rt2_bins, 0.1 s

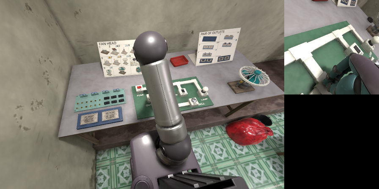R 450 -104 867, -1 0 -100, 35 -94 0, 0, tips 15 45 122, 24 48 124, 6 48 123, -10 40 64, -21 39 58. Base. Camera 11 140 1607, 54 -11 -83, -20 -98 0

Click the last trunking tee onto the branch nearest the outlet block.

0 128 128 124 128 128 128 255 127 122 132 129 131 129 128 131 130 128 128 127 128 128 128 128 128 128
